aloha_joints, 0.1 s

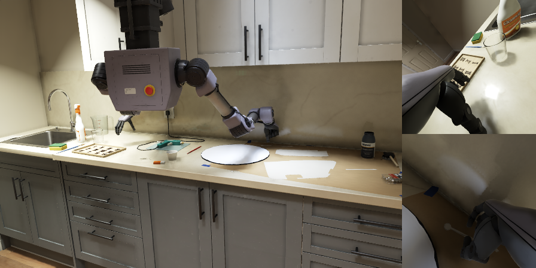R joints 22 28 72 23 -58 3, 590 -516 31, 3 -3 -100, 98 -19 3, 10, tips 16 27 108, 22 62 109, 5 43 75, -11 40 66, -27 38 60. L joints 51 6 39 -25 -109 127, 582 424 92, 8 0 -100, 71 -70 6, 96, tips 15 12 123, 26 -105 124, 5 -106 125, -16 -106 122, -40 -102 103. Torso joints 648. Base. Camera -1324 -569 536, 94 24 -23, 23 -97 -5
[0.896, 0.103, 0.676, -0.435, -1.906, 2.213, 1.00, 0.015, 0.012, 0.123, 0.026, -0.105, 0.124, 0.005, -0.106, 0.125, -0.016, -0.106, 0.122, -0.040, -0.102, 0.103, 0.390, 0.492, 1.258, 0.404, -1.005, 0.045, 0.11, 0.016, 0.027, 0.108, 0.022, 0.062, 0.109, 0.005, 0.043, 0.075, -0.011, 0.040, 0.066, -0.027, 0.038, 0.060, 0.648, 0.000, 0.000, 0.000]

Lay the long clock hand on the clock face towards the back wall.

[0.896, 0.103, 0.676, -0.435, -1.906, 2.213, 1.00, 0.015, 0.012, 0.123, 0.026, -0.105, 0.124, 0.005, -0.106, 0.125, -0.016, -0.106, 0.122, -0.040, -0.102, 0.103, 0.424, 0.485, 1.198, 0.418, -0.996, 0.028, 0.06, 0.016, 0.032, 0.107, 0.022, 0.059, 0.108, 0.005, 0.043, 0.074, -0.011, 0.040, 0.067, -0.027, 0.037, 0.060, 0.648, 0.000, 0.000, 0.000]
